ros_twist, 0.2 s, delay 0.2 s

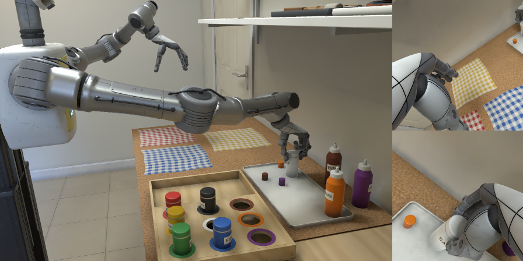R 863 -115 82, 0 0 -100, 100 0 0, 36, tips 14 23 134, 26 76 135, 6 75 135, -11 44 67. L 514 292 372, 0 0 -100, -100 0 0, 104, tips 9 10 133, 25 -112 135, 7 -113 135, -11 -113 131. Base. Camera 256 -1116 568, 23 92 -32, 97 -26 -4

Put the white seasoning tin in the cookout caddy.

right_twist: {linear: {x: -0.002, y: 0.000, z: 0.029}, angular: {x: 0.00, y: 0.00, z: 0.00}}
right_gripper: {position: 0.021}
right_thumb: {thumb_x: 0.000, thumb_y: 0.000, thumb_z: 0.000}
right_index: {index_x: 0.000, index_y: 0.000, index_z: 0.000}
right_middle: {middle_x: 0.000, middle_y: 0.000, middle_z: 0.000}
right_ring: {ring_x: 0.000, ring_y: 0.003, ring_z: -0.010}
left_twist: {linear: {x: 0.000, y: 0.000, z: 0.000}, angular: {x: 0.00, y: 0.00, z: 0.00}}
left_gripper: {position: 0.104}
left_thumb: {thumb_x: 0.000, thumb_y: 0.000, thumb_z: 0.000}
left_index: {index_x: 0.000, index_y: 0.000, index_z: 0.000}
left_middle: {middle_x: 0.000, middle_y: 0.000, middle_z: 0.000}
left_ring: {ring_x: 0.000, ring_y: 0.000, ring_z: 0.000}
cmd_vel: {linear: {x: 0.000, y: 0.000}, angular: {z: 0.00}}
